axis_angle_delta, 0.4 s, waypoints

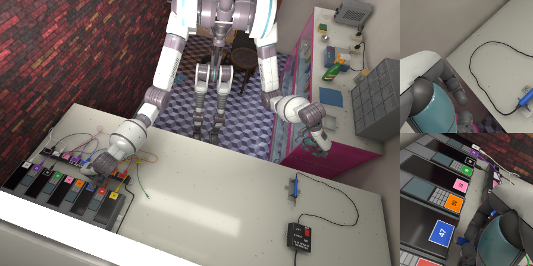R 785 -613 60, 12 -3 -99, -34 -94 -2, 0, tips 24 43 133, 27 70 136, 9 56 79. L 621 483 201, 0 1 -100, -50 -87 -1, 3, tips 24 -41 133, 27 -75 135, 9 -55 93. Base. Camera 1072 -109 1102, -50 2 -86, -4 100 5

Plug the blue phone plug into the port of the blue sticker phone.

right position: 0.0 -0.1 -0.2; rotation: -0.97 0.25 0.00 2.5; thumb: 0.1 1.0 -0.5; index: 0.2 -1.1 -0.6; middle: 0.0 -0.1 0.1
left position: 0.0 0.0 0.0; gripper: 0.3; thumb: 0.0 0.0 0.1; index: 0.0 0.0 0.1; middle: 0.0 0.0 0.1
base: 0.0 0.0 0.0
